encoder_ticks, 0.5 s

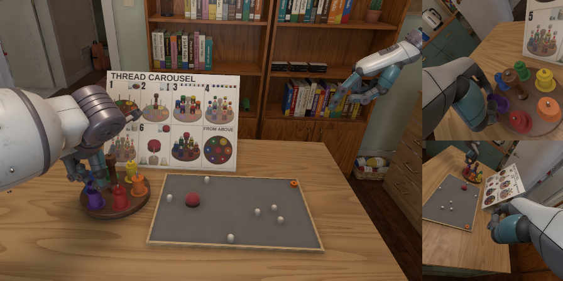R joints 131 53 -74 86 111 -78 -32, 802 -261 251, 0 0 -100, 39 92 0, 0, tips 44 96 117, 40 136 150, 8 50 80. L joints 146 66 -112 110 63 -89 100, 741 431 78, -3 -5 -100, -57 -82 6, 6, tips 24 -38 133, 27 -74 135, 9 -56 79. Torso joints 280. Camera 181 204 530, 86 -10 -50, -10 -99 3
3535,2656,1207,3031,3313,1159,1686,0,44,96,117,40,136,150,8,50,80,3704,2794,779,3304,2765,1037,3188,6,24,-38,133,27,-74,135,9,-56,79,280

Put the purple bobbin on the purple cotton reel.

3535,2656,1207,3031,3313,1159,1686,0,44,96,117,40,136,149,8,49,80,3691,2795,778,3305,2755,1045,3196,0,25,-40,133,27,-72,135,9,-56,80,280
